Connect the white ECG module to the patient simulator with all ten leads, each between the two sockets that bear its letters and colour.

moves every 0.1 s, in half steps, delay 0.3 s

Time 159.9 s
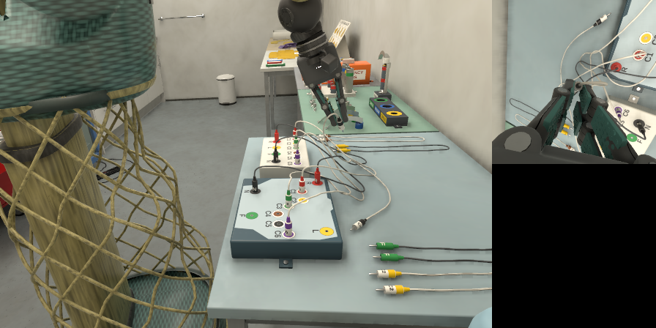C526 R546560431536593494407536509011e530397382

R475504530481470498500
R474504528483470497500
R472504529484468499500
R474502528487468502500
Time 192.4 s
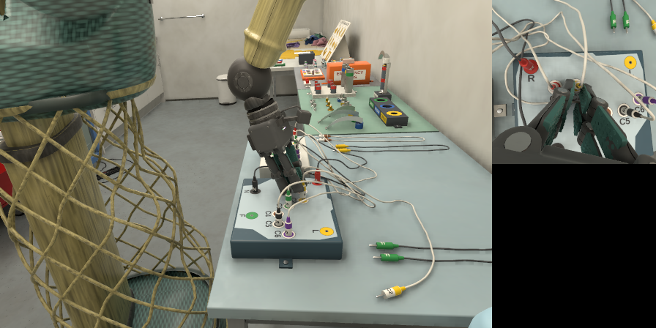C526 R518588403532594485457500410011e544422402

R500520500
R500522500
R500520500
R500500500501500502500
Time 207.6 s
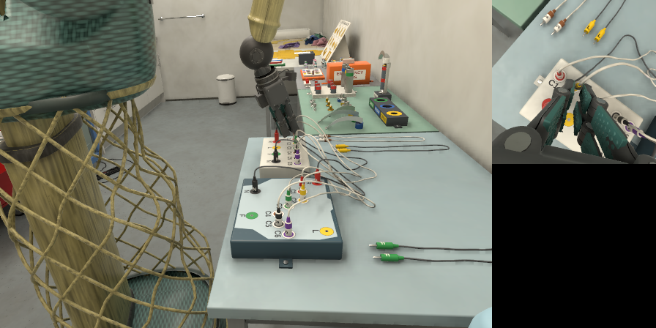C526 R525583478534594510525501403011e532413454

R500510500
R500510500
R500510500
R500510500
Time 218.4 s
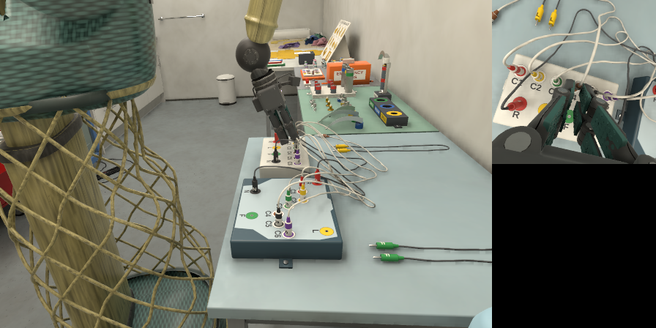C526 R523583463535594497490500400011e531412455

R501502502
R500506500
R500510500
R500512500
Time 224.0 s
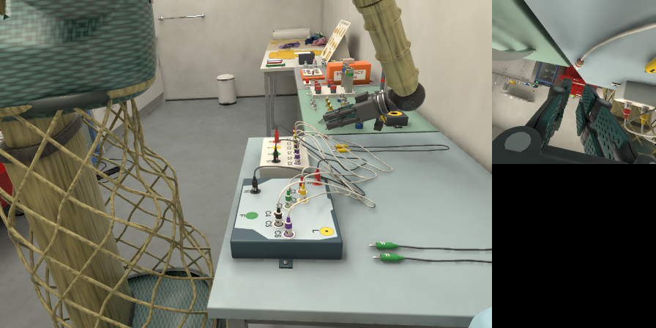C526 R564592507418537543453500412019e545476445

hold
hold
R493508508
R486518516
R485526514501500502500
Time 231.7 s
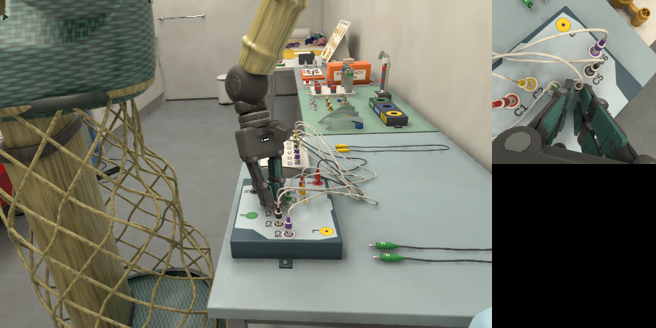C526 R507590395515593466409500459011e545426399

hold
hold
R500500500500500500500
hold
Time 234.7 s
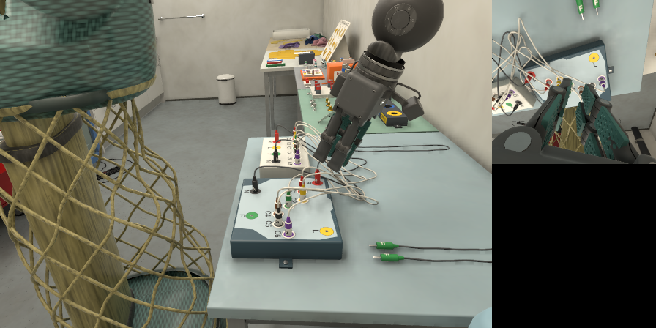C526 R538563381461589522440493420019e531397387

R558520478518482527500
R552528479518482527500
R549534482518482527500
R539546485516482528500
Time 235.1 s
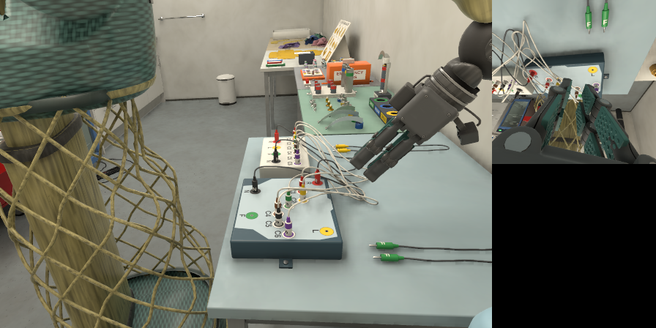C526 R551566375441576527454495412019e539415383

R530558489514482529500
R521566492512482530500
R510572497509484527500
R501570502506486522500
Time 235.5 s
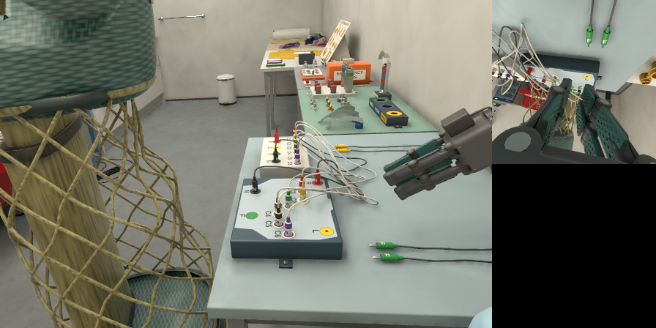C526 R562574370422558525467498405019e547443382

R497560504506490517500
R496542504504494512500
R495526503501496506500
R496512502502498504500
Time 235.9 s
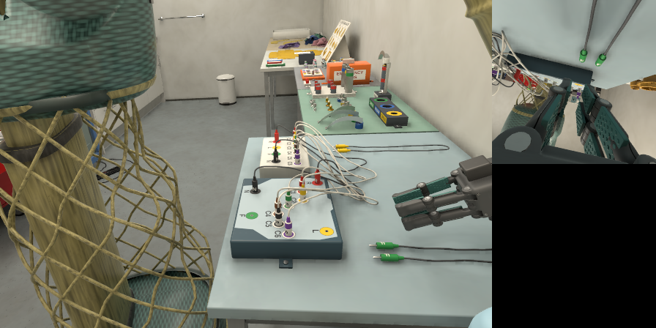C526 R564588369410540519479499402019e549470384

hold
hold
R496500502499498498500
R489508505499494498500
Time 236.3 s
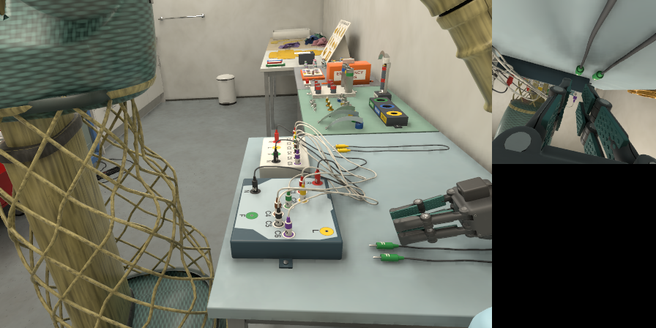C526 R564593369408535517481500402019e548477385

R482516509500492500500
R484524508500492500500
R489528505500494500500
R495520503
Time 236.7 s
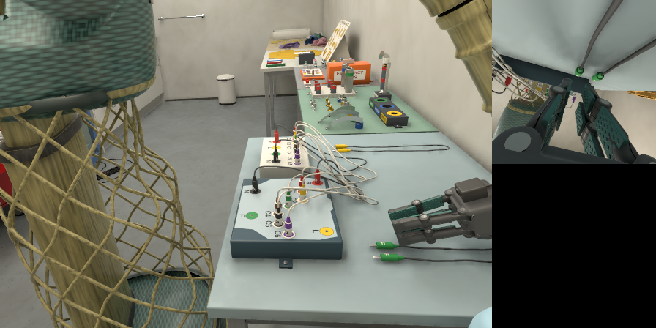C526 R562595370408536515484500401019e549476387

R498510501
hold
hold
R498500501500500500490
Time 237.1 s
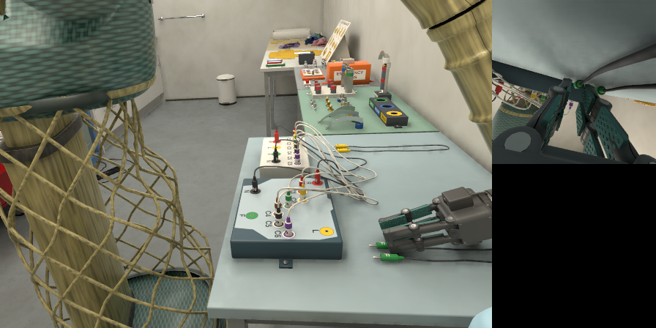C526 R560599371407535512488500401019e549480388

R498500501500500500481
hold
hold
R498498501
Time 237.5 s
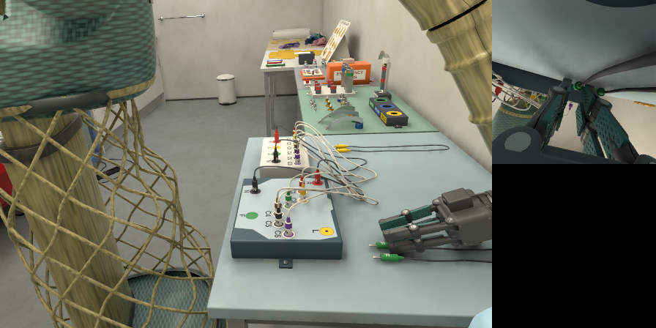C526 R560600371407535512488500401012e549480388

R498484501
R500466500501498497500
R498446501501492488500
R494434501500486482500
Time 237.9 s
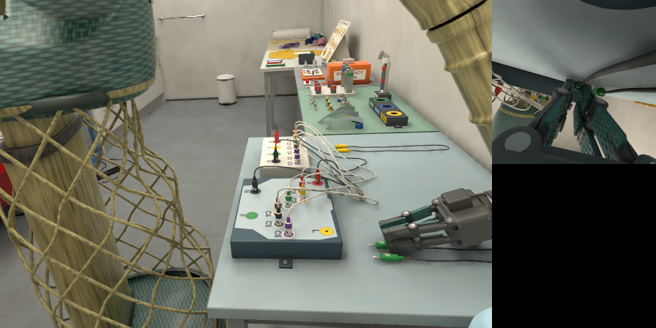C526 R560599371407535512487500401011e549479388

R494426501501482475500
R492426502502478472500
R493424499504478471500
R492426497504478471500
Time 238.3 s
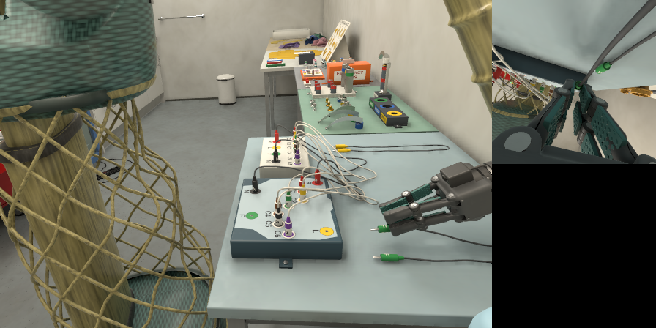C526 R559586371412547504496502400011e550456390

R490430498504478471500e471374523
R486436503505478473500
R482442504507480474500
R477452503509480473500
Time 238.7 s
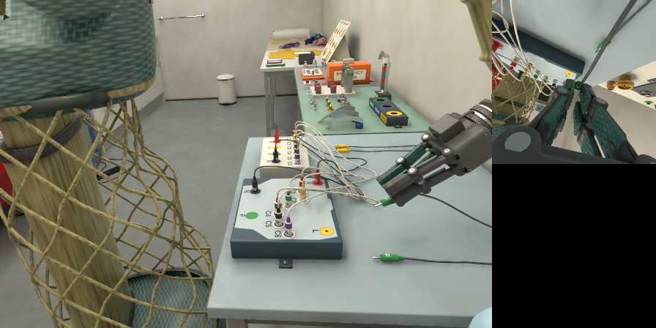C526 R557571370424565492514504401011e545427394

R470462502512480474500
R466470503512480474500
R462478505514480475500
R460486509517480476500
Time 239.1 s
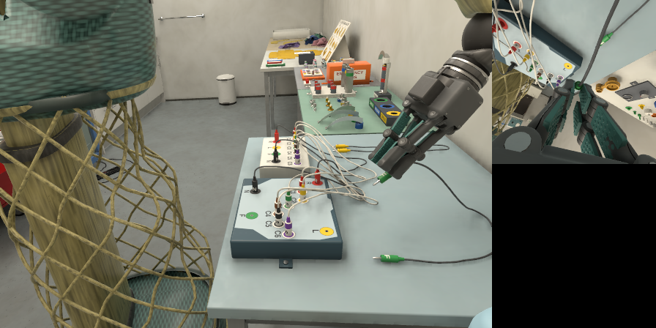C526 R552560371441580487530506405011e536405394

R455494509518480478500
R453498508518478478500
R451502509518478478500
R450504511518480478500
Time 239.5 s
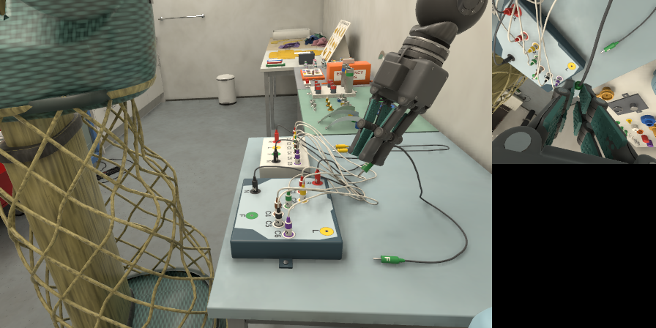C526 R543557373459591489546510412011e527391388

R450504511518480478500
R452504510518480478500
R452504510518478478500
R452506510518478478500
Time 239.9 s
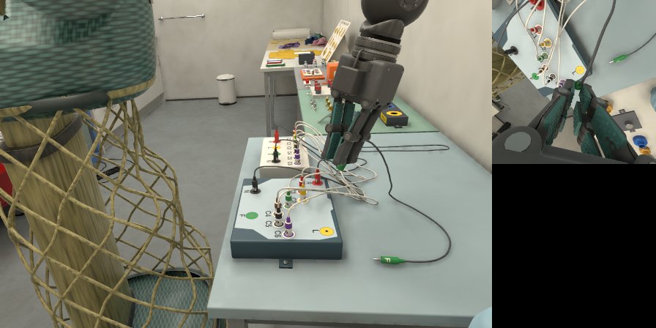C526 R533558375477597497561512422011e519384377

R451508513517480476500
R451510513516480474500
R446516513516478474500
R441528516517478476500
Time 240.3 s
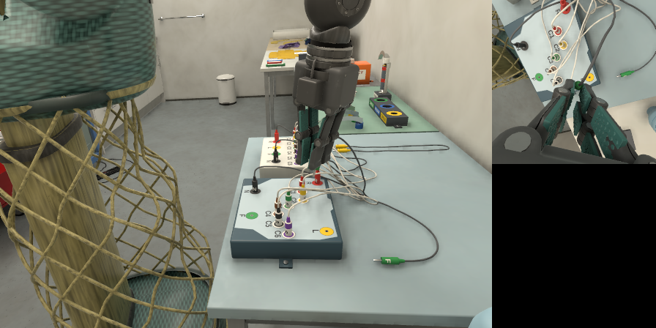C526 R522559377494599508575510435011e512382365

R435546517516482479500
R432562516516484483500
R437566513514486488500
R445562511512490492500
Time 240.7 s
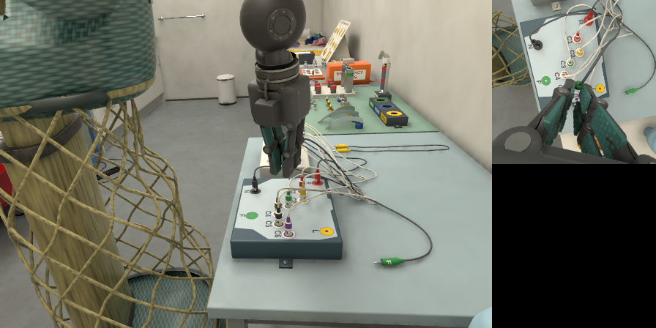C526 R509566381510597521585502448011e513390355

R455552509509492496500
R466540508505494497500
R478524506504496498500
R487514504
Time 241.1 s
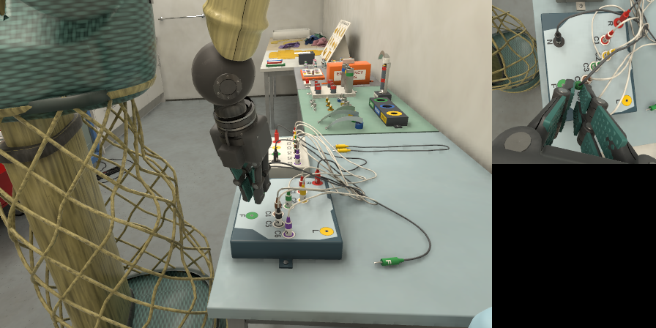C526 R497579383515594531590501456011e521410345

hold
hold
hold
hold
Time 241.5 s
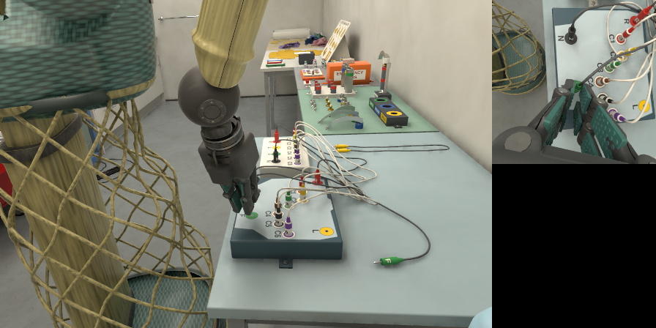C526 R494583384515593532590501457011e523416343

hold
R500502500
R498506501
R498510501
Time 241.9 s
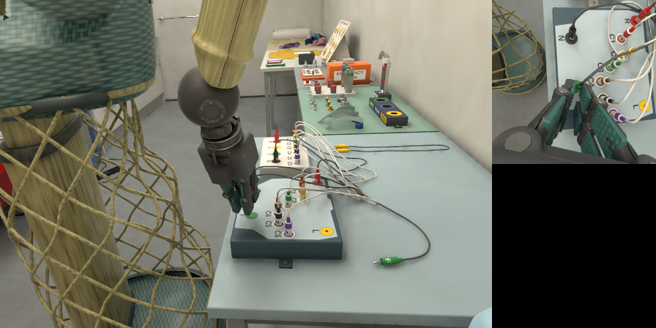C526 R494583384515593532590501457011e523416343

R501510502
R501510502
R498510501
R498510501
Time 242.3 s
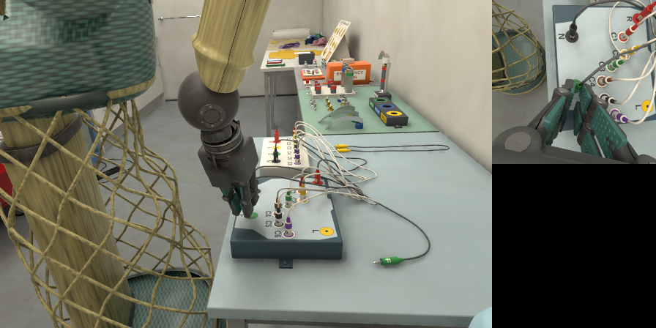C526 R494585384515593532590501457011e524418343

R500510500
R500512500
R499512498
R501512497
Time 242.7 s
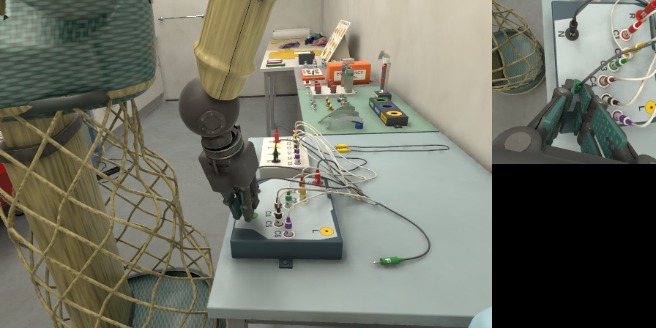C526 R494587384515593532590500457011e525421343

R501514497
R501516497
R501516497
R501518497
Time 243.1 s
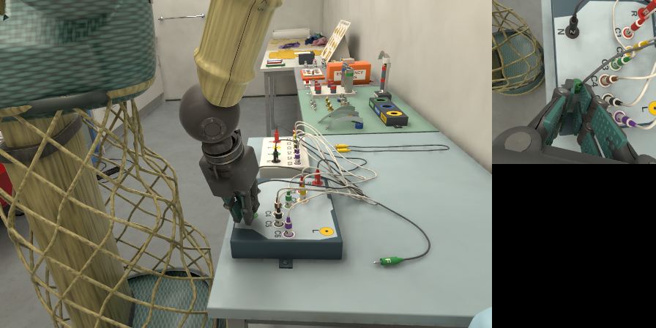C526 R494589384515593533590501457011e525423341

R501520497
R501520497
R502500499500500500500
hold
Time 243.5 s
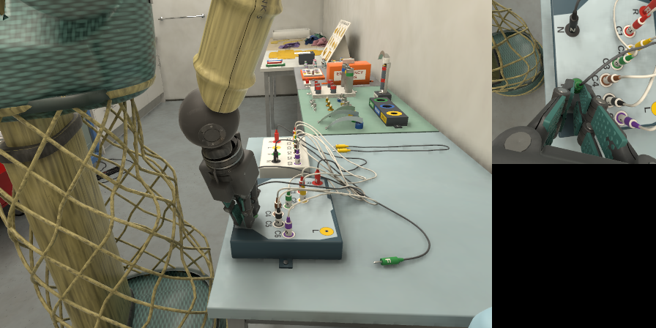C526 R494590384516593533590500457011e525425341

hold
hold
hold
hold
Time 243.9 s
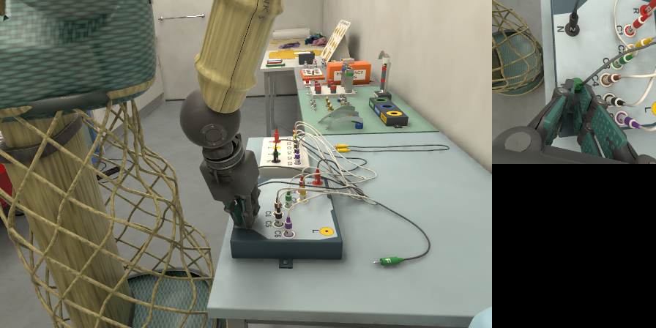C526 R494590383515593534590501457011e525425341

R500500500498500501510
R500500500498500501508
R500500500498500501500
hold
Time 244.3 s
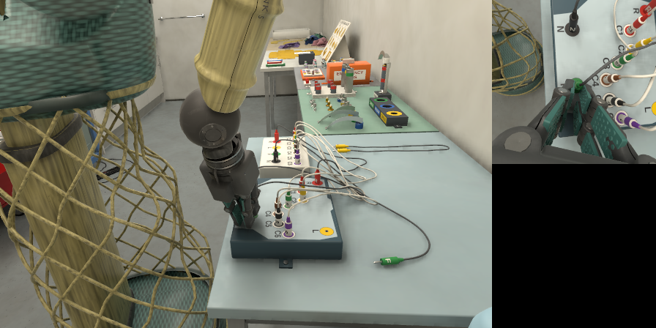C526 R494590383515593533590501457011e525424341

R504496498498500501500
R512482496496502502500
R523464497493506504500
R538444495489510505500
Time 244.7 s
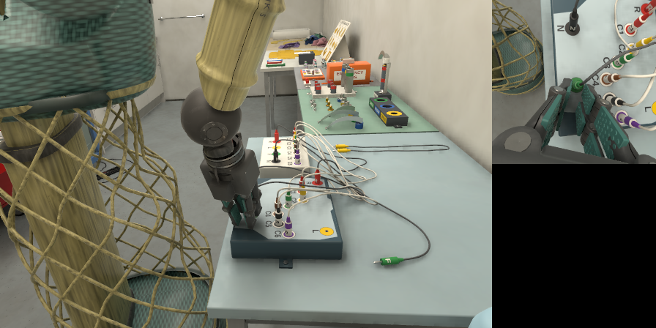C526 R494590383514594532590501457019e526424343

R554426491486512507500
R564416486482514509500
R564416486480516514500
R562430485481518520500
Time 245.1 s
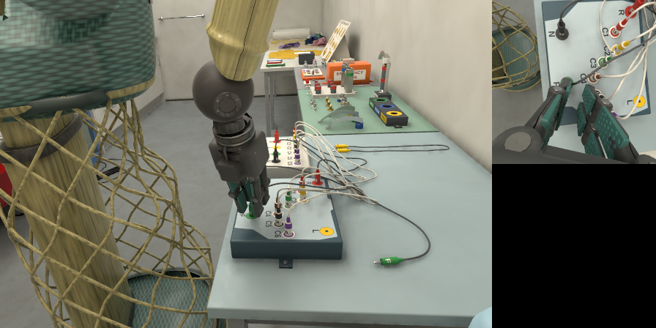C526 R501579382512596525588502452019e523407352

R563450482481520525500
R559474480481520529500
R557490481481518529500
R554500482482518527500
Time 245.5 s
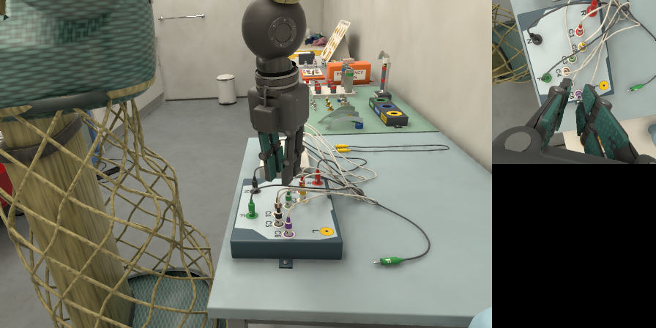C526 R515563378500599510580506441019e516385366

R550504484481520525500
R548504483479520526500
R552504483479518526500
R552506483481518525500
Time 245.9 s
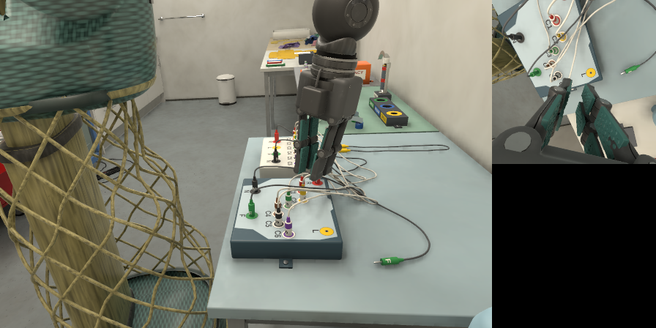C526 R527563374479598498569513428019e520387375

R552508483481518525500
R552508483479518526500
R553508485478518524500
R553508485478518524500
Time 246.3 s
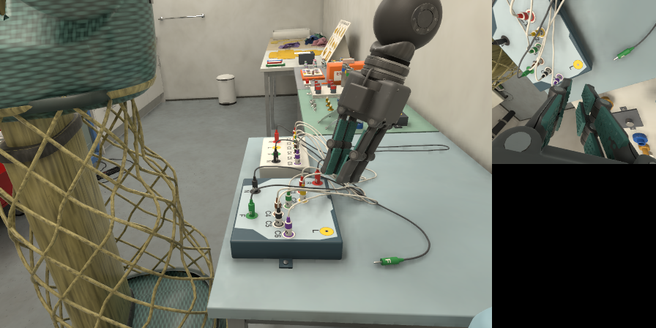C526 R538564370459590488555514418019e529395386

R552510483479518526500
R550516484479518526500
R548522483481516525500
R542530486482516527500
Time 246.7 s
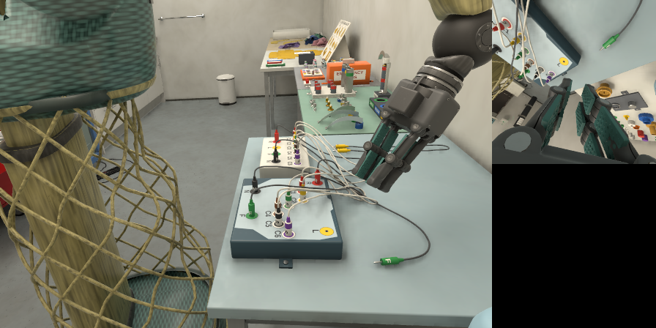C526 R550566366440578482540510409019e539410395

R534540488483518529500
R529552490486518529500
R520562490489518528500
R510572493491516527500
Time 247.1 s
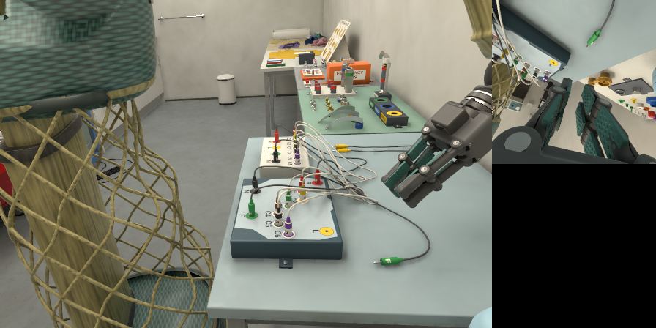C526 R559572363423561481526503404019e547433398

R502570495494514523500
R496560497495512518500
R495546498497510513500
R495528498499506507500
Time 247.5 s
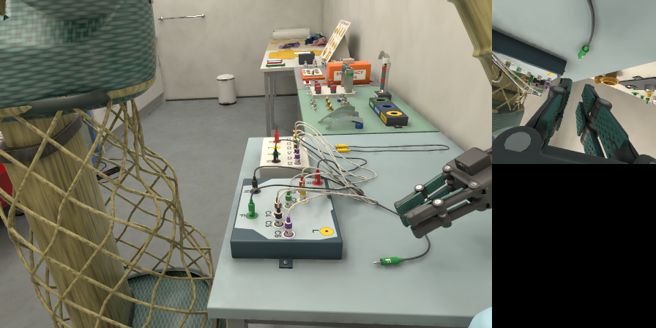C526 R563587361410542488514501401019e551463396

R497514499500504504500
R499506503
hold
hold
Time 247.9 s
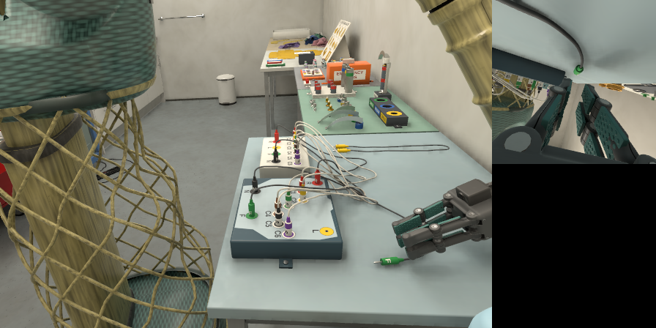C526 R562594361407535492508500400019e550476394

hold
R489506501
R479514503500502500500
R481522503
R489526501
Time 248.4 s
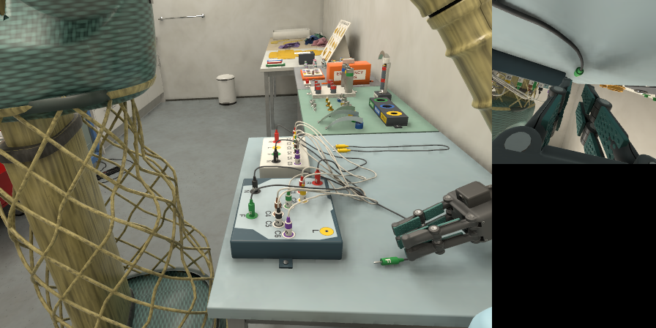C526 R562594361407535493508500400019e550476394

R494520501
R498508501
hold
hold
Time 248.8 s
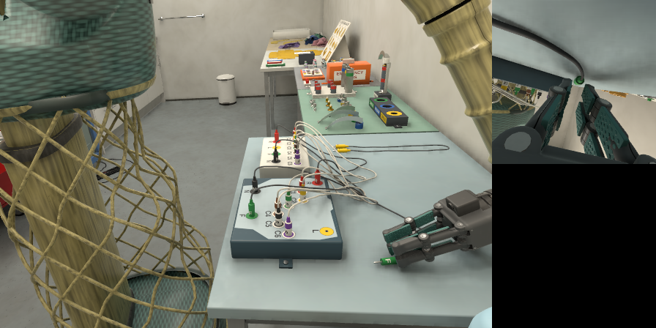C526 R558599361407535493507500400019e549480393

R498500501499502498481
hold
R500500500500500500500
hold
